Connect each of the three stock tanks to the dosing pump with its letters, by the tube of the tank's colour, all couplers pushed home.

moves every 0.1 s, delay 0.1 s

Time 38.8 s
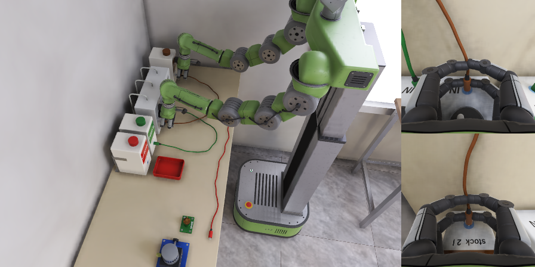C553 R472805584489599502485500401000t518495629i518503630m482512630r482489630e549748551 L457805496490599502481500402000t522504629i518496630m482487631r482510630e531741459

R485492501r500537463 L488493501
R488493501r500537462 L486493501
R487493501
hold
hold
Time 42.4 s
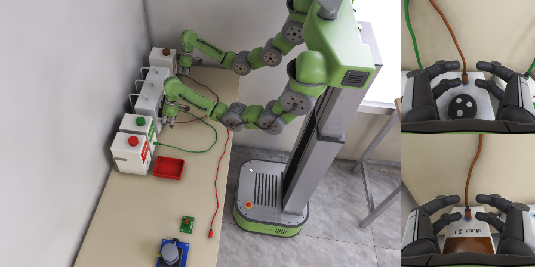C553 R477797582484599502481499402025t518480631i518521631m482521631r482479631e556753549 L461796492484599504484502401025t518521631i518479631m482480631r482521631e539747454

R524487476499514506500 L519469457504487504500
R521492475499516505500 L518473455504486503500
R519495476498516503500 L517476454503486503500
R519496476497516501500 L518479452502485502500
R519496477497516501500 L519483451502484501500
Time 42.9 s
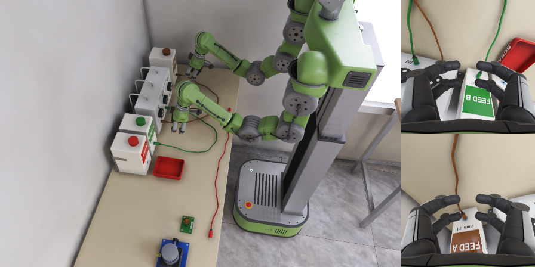C553 R489790569475596507456495410025t518480631i518521631m482521631r482479631e571761540 L472779470474596507506509401025t518521631i518479631m482480631r482521631e553752442

R518496477497516500500 L519487449501483499500
R517497477496516500500 L519491448500482498500
R516498478496516500500 L519495449499481497500
R515498479495516499500 L519498449499481496500
R514498479495515499500e504499497 L519499448499481495500e514488489
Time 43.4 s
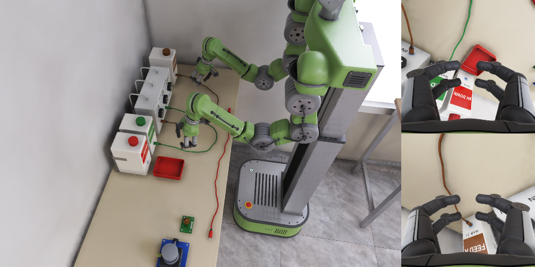C553 R498789557476597509431490428025t518480631i518521631m482521631r482479631e580762534 L482773443474596501537511408025t518521631i518479631m482480631r482521630e563752434

R514499479495515499500e503503497 L518500448500481495500e514484490
R514499479494516500500e503504497 L519500448500481495500e511485491
R514500480494516500500e503505498 L519500448500481495500e508486492
R514500480495515500500e503505498 L519499448501481495500e505486492
R514500480495515501500e503503498 L518499449501482496500e502486492
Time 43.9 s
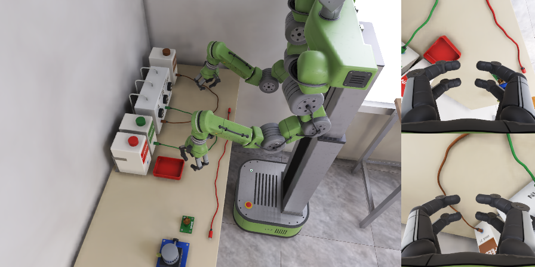C553 R506788546479598506413485452025t518480631i518521631m482521631r482480631e585765531 L491773415483598495567508426025t518521631i518479631m482480631r482521630e570746428

R515501481495516501500 L518499449501482496500e499488491
R516502481495516501500e510500498 L518499448501481496500e495490489
R516503481495516500500 L518499448501481496500
R516504481496516500500 L518501449502482496500
R517505481496516499500 L517503449502482497500
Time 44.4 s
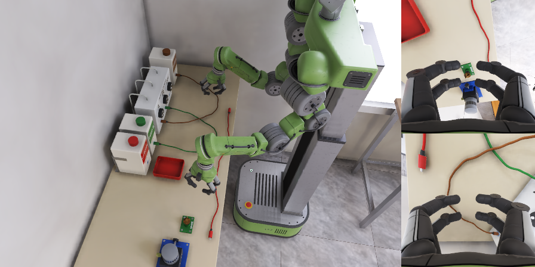C553 R513789535480598504404481481025t518480631i518521631m482521631r482480631e592767529 L501773387493600494589504454025t518521631i518479631m482480631r482521630e569740422

R519508481496515498500 L516513452502483497500
R521511482497515497500 L515524457501485497500
R524515483498515495500 L511536469501489498500
R527520484498514493500 L506546483500494499500
R527523486498512492500 L503549494
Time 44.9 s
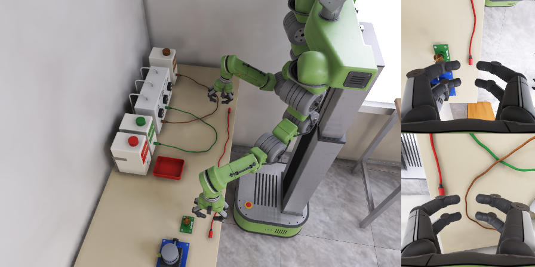C553 R524794525485599504402485511025t518480631i518521631m482521631r482480631e602766528 L509783363499600498598500481025t518521631i518479631m482480631r482521630e565743413

R525523489498510491500 L501545500
R520518492498508492500 L500535502499500501500
R514512495499505495500 L500523502
R508506498499503497500 L501513502
hold
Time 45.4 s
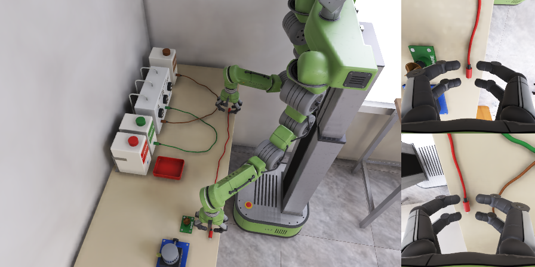C553 R536805519500600503404499528025t518480631i518521631m482521631r482480631e608765529 L509804361500600498599500483025t518521631i518479631m482480631r482521630e566754413

R501500501500500500500
hold
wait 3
R501500501 L501499502
hold
hold
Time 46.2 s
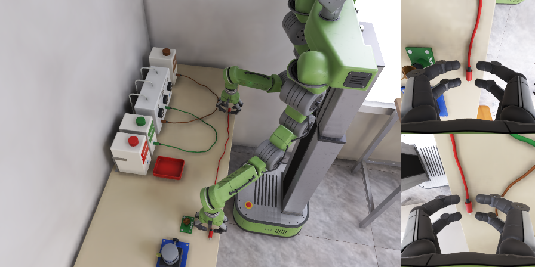C553 R536805519501600503404500529025t518480631i518521631m482521631r482480631e609765529 L509805362499600498599500483025t518521631i518479631m482480631r482521630e567754414

hold
R501507500500495500500 L502506500
R501514499500491500500 L503513499
R501515498500491500500 L502515499500499500500
R500513498500493501500 L501513499
